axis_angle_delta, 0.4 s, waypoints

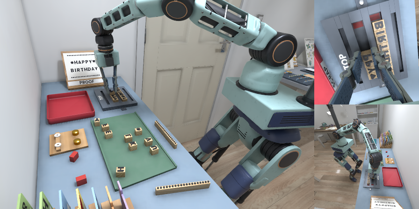R 582 -271 53, -9 -2 -100, -95 -29 9, 23. Base. Camera 546 547 427, -21 -85 -48, -98 19 9

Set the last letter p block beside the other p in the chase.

position: 0.0 0.2 -0.4; rotation: 0.33 -0.95 0.01 2.7; gripper: 1.3
base: 0.0 -0.1 0.0
